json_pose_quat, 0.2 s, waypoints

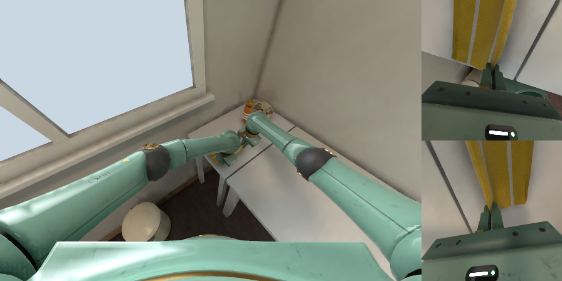R 582 -183 46, 10 9 -99, 76 64 13, 4. L 480 -60 47, 15 5 -99, -76 -64 -15, 5. Base. Head 0 52. Camera 120 0 680, 62 0 -79, 0 -100 0
{"right": {"position": [0.582, -0.183, 0.046], "rotation": [0.029, 0.423, 0.904, 0.061], "gripper": 0.004}, "left": {"position": [0.480, -0.060, 0.047], "rotation": [0.053, -0.903, 0.422, -0.058], "gripper": 0.005}, "base": [0.000, 0.000, 0.000], "head": [0.001, 0.908]}

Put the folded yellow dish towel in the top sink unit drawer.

{"right": {"position": [0.581, -0.184, 0.079], "gripper": 0.005}, "left": {"position": [0.480, -0.060, 0.078], "rotation": [0.053, -0.904, 0.420, -0.056]}}
